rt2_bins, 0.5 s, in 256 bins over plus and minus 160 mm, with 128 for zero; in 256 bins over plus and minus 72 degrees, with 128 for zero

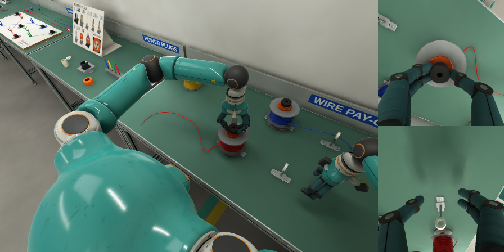R 483 -312 77, 0 22 -98, -100 -2 0, 66, tips 0 -42 146, 12 41 146, -12 41 147. L 483 2 137, 3 -3 -100, -49 87 -4, 29, tips 0 23 144, 12 -23 146, -12 -24 146. Base. Camera 26 -238 744, 45 48 -76, 65 -75 -9

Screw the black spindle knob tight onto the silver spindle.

0 128 128 128 128 128 128 120 128 128 128 128 128 128 128 128 128 128 128 129 128 127 150 178 128 158 141 128 103 137 128 105 136 128 128 128
